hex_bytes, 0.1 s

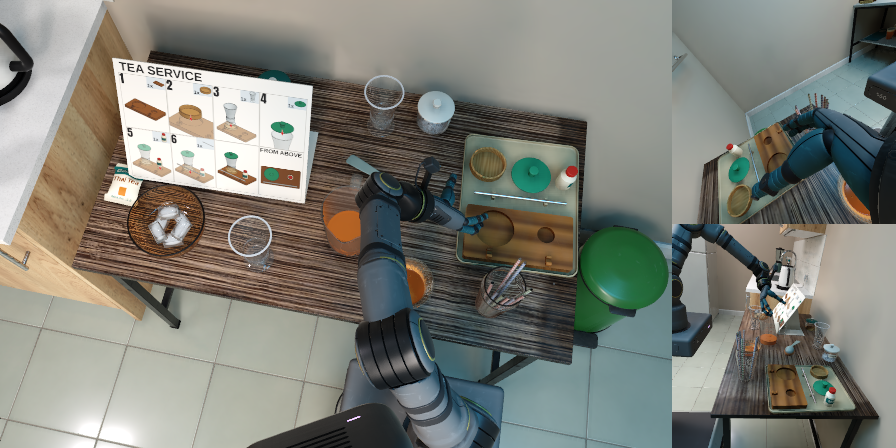R 232 1078 473, 54 52 66, 59 33 -74, 81, tips 13 -8 104, 18 86 105, 3 87 105. Base. Camera 1363, -1 93 37, 100 1 0

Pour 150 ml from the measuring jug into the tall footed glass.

7BB7AF81C8847DE79222380184580D7FF7E180A800800800800800800
